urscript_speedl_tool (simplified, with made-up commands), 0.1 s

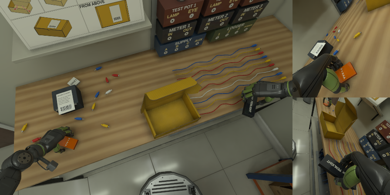R 474 634 279, 1 100 0, -92 1 39, 37, tips 16 19 124, 21 71 125, 4 71 125, -13 70 121, -27 68 109. L -388 724 113, 0 100 0, -28 0 -96, 60, tips 15 -8 125, 21 -82 125, 4 -83 125, -12 -80 122, -27 -86 110. Base. Camera 1539, -1 90 43, 100 1 0

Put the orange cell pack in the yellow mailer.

right: speedl(in_tool([0.000, 0.000, 0.000, 0.00, 0.00, 0.00]), a=5)
right: rq_move(197)
right: set_thumb([0.000, 0.000, 0.000])
right: set_index([0.000, 0.000, 0.000])
right: set_middle([0.000, 0.000, 0.000])
right: set_ring([0.000, 0.000, 0.000])
right: set_little([0.000, 0.000, 0.000])
left: speedl(in_tool([0.000, 0.000, 0.000, 0.00, 0.00, 0.00]), a=5)
left: rq_move(146)
left: set_thumb([0.000, -0.009, 0.000])
left: set_index([0.000, 0.011, 0.000])
left: set_middle([0.000, 0.014, 0.000])
left: set_ring([0.000, 0.016, 0.000])
left: set_little([0.000, 0.000, 0.000])
set_base([0.000, 0.000, 0.00])
